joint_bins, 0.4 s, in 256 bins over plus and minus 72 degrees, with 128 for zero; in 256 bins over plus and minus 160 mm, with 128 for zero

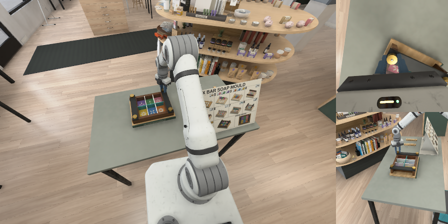R joints -4 48 83 0 49 59, 684 46 910, 0 0 -100, -81 -58 0, 26. Torso joints 540. Base. Camera -4 137 1563, 59 -11 -80, -18 -98 0

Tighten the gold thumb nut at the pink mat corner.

128 128 128 128 128 133 38 128 128 128 128
